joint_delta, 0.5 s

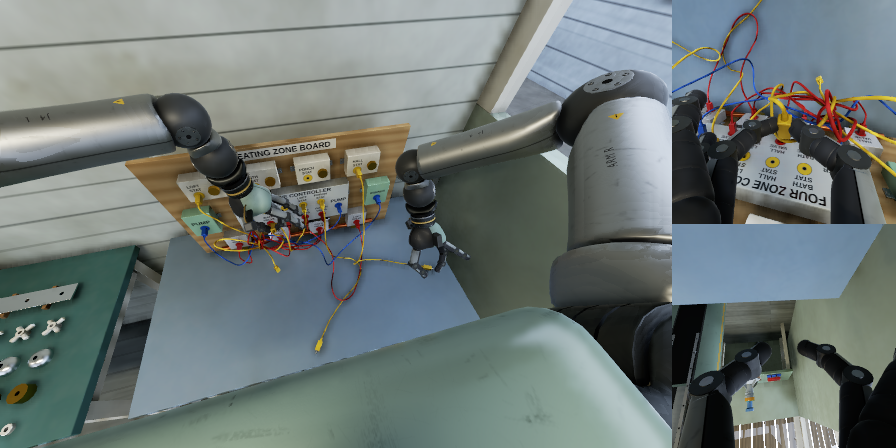R joints 104 44 -136 107 -79 25 -132, 328 -347 186, -57 -14 -81, 13 -99 8, 25, tips 0 -22 145, 23 102 129, 0 21 146, -23 103 129. L joints 104 30 -104 105 -68 14 75, 505 60 294, -3 -22 -98, 4 97 -22, 6, tips 0 13 143, 23 -79 145, 0 -11 146, -23 -77 145. Torso joints 857. Base. Camera 128 -19 775, 58 -14 -80, -24 -97 0

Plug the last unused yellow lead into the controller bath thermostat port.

R499500500500501499500499t500500500i500500500m500500500r500500500 L521428432363477752455494t500465476m500550455r500500500 B500500500
